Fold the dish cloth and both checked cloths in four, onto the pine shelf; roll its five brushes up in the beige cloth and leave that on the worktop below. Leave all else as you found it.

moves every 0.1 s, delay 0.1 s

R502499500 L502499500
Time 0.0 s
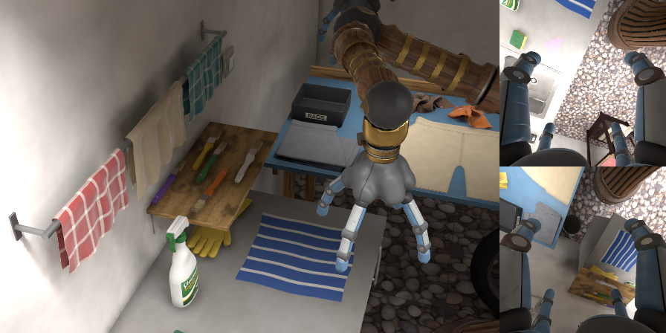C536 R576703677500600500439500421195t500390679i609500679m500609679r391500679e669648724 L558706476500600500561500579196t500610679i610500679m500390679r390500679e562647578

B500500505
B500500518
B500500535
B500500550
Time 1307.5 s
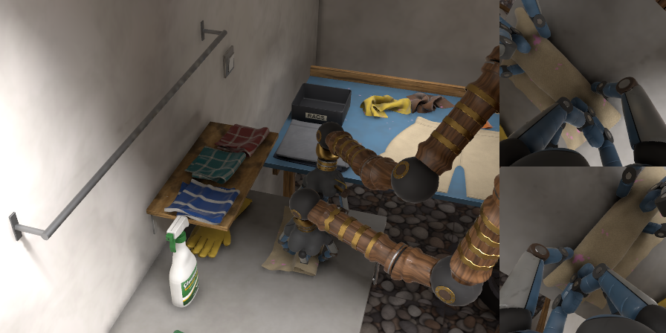C536 R552821615491597477405500532080t500463680i475500613m501562681r514500653e597724540 L541821579510594532595501468065t500536679i475500613m500451681r516500649e612752487

R500501499 Lt500502500
Rt500507498
Lt500499500m500505499
Rt500506499 Lt500498502m500502501
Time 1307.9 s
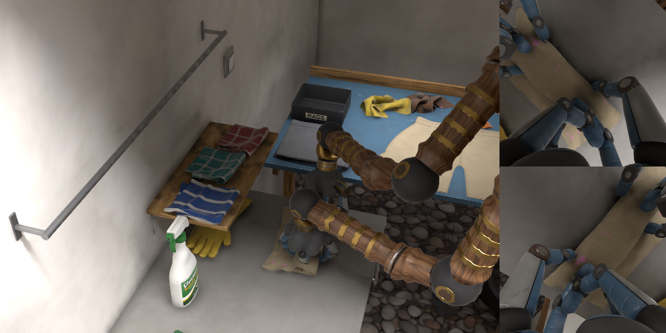C536 R552821615491597477405499532077t500466679i475500613m501563681r514500653e597724539 L541821579510594532595501468068t500538679i475500613m500450680r516500649e612752487

Lt500498502
Lt500498502
Lt500498501m500502500
Lt500496500
Lt500494499
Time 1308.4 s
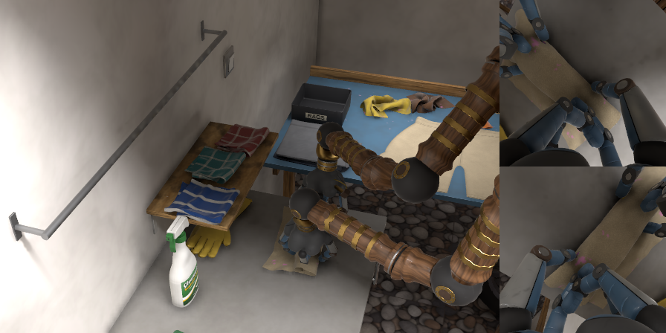C536 R552821615491597477405499532076t500468679i475500613m501563681r514500653e597724539 L541821579511594532595500468066t500536681i475500613m500451681r516500649e612752487

Lt500492497
Lt500492497
Lt500492497m500503500
Rt500500499 L501501500t500492497
hold
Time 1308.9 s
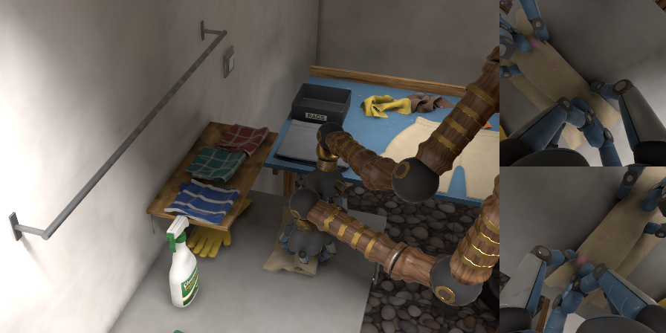C536 R552821615491597477405499532075t500468679i475500613m501563681r514500653e597724539 L541821579511594532595500468063t500533681i475500613m501450681r516500649e612752487

Rt500501499 Lt500492497
Rt500505498 Lt500492497
Rt500507497
Rt500508497
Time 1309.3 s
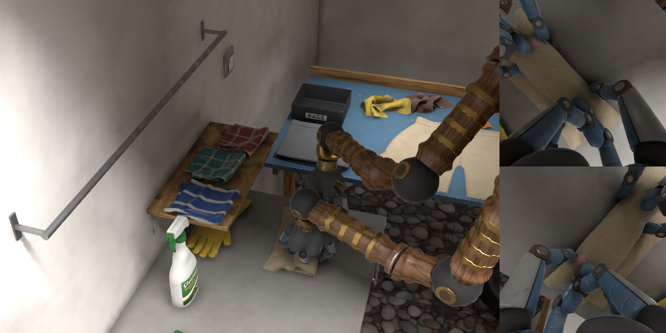C536 R552821615491597477405499532077t500466679i475500613m501563681r514500653e597724539 L541821579510594532595501468062t500530680i475500613m501449682r516500649e612752486

hold
hold
hold
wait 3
R501498500 L501498500
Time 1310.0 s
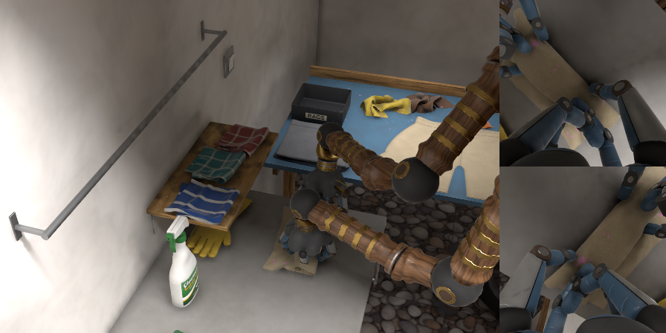C536 R552821615491597477405499532075t500469678i475500613m501563681r514500653e597724539 L541821579510594532595501468062t500530680i475500613m501448682r516500649e612752486

R501494500 L502494500
R501492499t500498501 L502492500t500497499
R502491499t500497502e495495499 L502491499t500496498
R503491499t500496502 L503491498t500496498
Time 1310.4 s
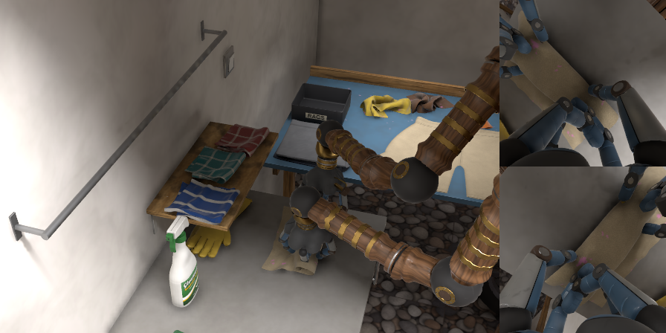C536 R552820615492597476405500532075t500470678i475500613m500565681r514500653e597724539 L542819579510594532595500468060t500528679i475500613m500448682r516500649e612753486

R503492500 L502492499t500499500
Rt500500499 L501495500t500501501
Rt500501499 L501498500t500502501
R501499500 Lt500500499
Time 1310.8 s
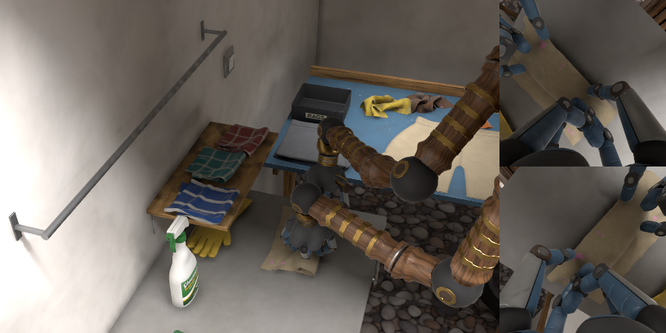C536 R552817615492597476405500532075t500467679i475500613m500561681r514500653e596722538 L542816579511594532595500468053t500526679i475500613m500453682r516500649e612753486

Rt500501500 Lt500500499
R501499499
Lt500499499
hold
R501498500 L501498500t500499499
R501490501 L501491500499499500500t500499499
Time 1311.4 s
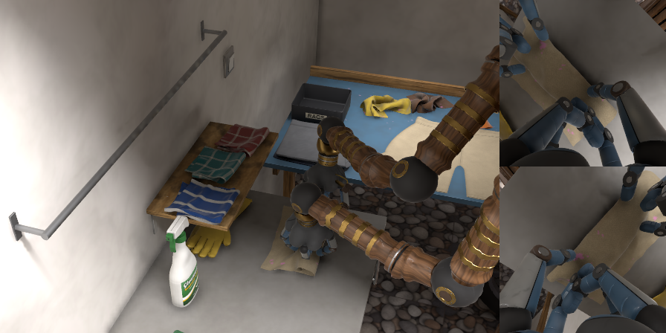C536 R552817615492597476405500532073t500468679i475500613m500561681r514500653e596722538 L542816579511594532595500468053t500525677i475500613m500453682r516500649e612753486

R502483502 L501483500498497500500t500499499
R502480503 L500479501498496500500t500499499
R502480504499500500500 L500481501497496499500t500499499
R503484507498500501500 L501484503496494499500t500499499
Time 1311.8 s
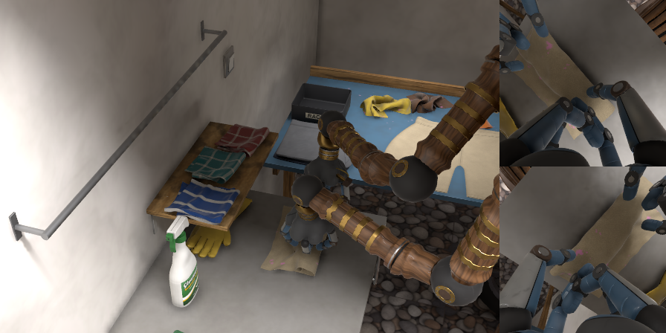C536 R553810616492597477405500532073t500468679i475500613m500561681r514500653e595721537 L542810579510595531596500471051t500524676i475500613m500453682r516500649e612752487

R504488511 L501487505495492499500t500499499
R505489516498500500500 L501488506495490499500t500499499
R507490521498500500500e488499521 L501489508495489499500t500499499
R508491525498500501500 L502491509494489499500t500499499
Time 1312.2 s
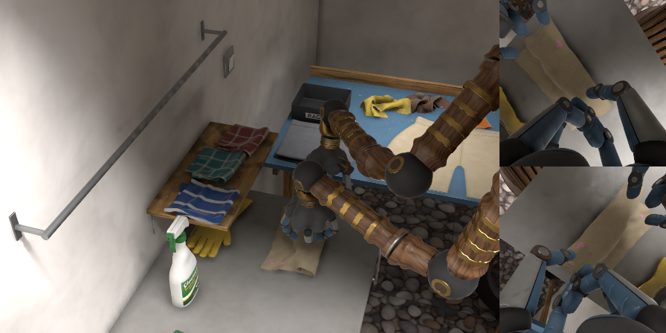C536 R554804621491596474405500532073t500468679i475500613m500561681r514500653e592721541 L542804580508596525599496483050t500522675i475500613m500453682r516500649e611751491

R508492527498500501500 L501492509493488499500
R509494528 L502493510494488499500
R509495529498500501500 L503495511494488499500t500503501
R509496529498500501500e491501532 L503496511494488500500t500504501
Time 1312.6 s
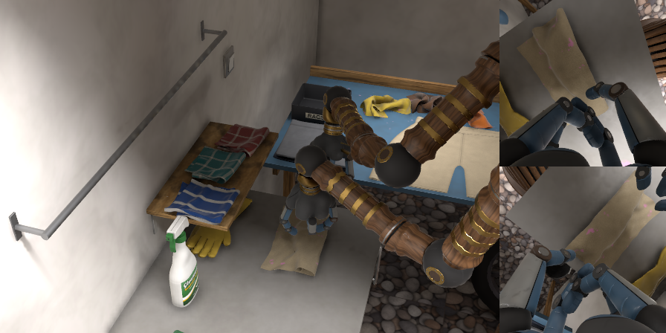C536 R557801633490595472405500532073t500468679i475500613m500561681r514500653e588722552 L542801585506598518600494502049t500521674i475500613m500453682r516500649e610749498

R509497528498500501500e492499531 L502496511495488501500
R508497527e494500531 L503497511495488501500t500503501
R508498526499500501500e495500531 L504497512495488501500t500501500
R508498525498500501500 L504498512495489501500
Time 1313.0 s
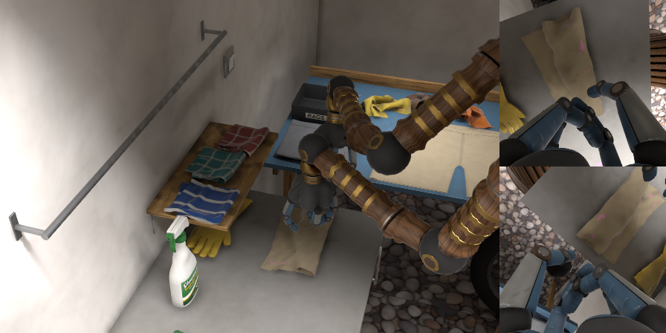C536 R561800645490594469405500532073t500468679i475500613m500561681r514500653e586722566 L542800589503599511598495519053t500525675i475500613m500453682r516500649e609746505

R507497525 L503498511496491501500
R506498522499501501500 L503498510497492501500
R506498519499501501500 L504498510497492501500
R505498517499500501500 L504499508497493500500
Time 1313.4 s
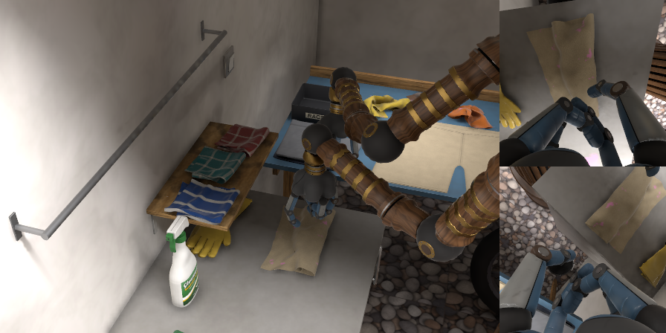C536 R564799658489593466405500532073t500468679i475500613m500561681r514500653e584722578 L544799595500600504593498536053t500526675i475500613m500453682r516500649e609743512

R505499514 L502499506498494500500
R503499507 L501499503
hold
hold
